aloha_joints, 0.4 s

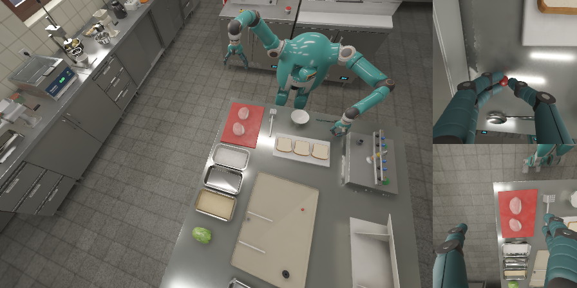R joints -3 147 14 63 -36 106 85, 385 -456 444, 0 0 -100, 0 100 0, 126, tips 0 -75 146, 12 74 147, -12 74 147. L joints 71 67 -58 95 -99 89 -49, 497 311 43, 1 5 -100, -2 -100 -5, 6, tips 0 13 145, 12 -10 147, -12 -10 147. Torso joints 470. Base. Camera 1354 -183 1257, -41 -24 -88, -30 95 -12
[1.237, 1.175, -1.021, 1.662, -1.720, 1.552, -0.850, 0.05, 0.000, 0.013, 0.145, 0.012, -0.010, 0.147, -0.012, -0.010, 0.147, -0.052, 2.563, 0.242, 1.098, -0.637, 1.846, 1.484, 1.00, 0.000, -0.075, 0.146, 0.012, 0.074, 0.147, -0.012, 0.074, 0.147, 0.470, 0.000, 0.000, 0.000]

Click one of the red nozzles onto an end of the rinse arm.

[1.279, 1.196, -0.997, 1.675, -1.678, 1.606, -0.847, 0.00, 0.000, 0.009, 0.144, 0.012, -0.007, 0.146, -0.012, -0.007, 0.145, -0.053, 2.563, 0.243, 1.098, -0.637, 1.846, 1.484, 1.00, 0.000, -0.075, 0.146, 0.012, 0.074, 0.147, -0.012, 0.074, 0.147, 0.470, 0.000, 0.000, 0.000]
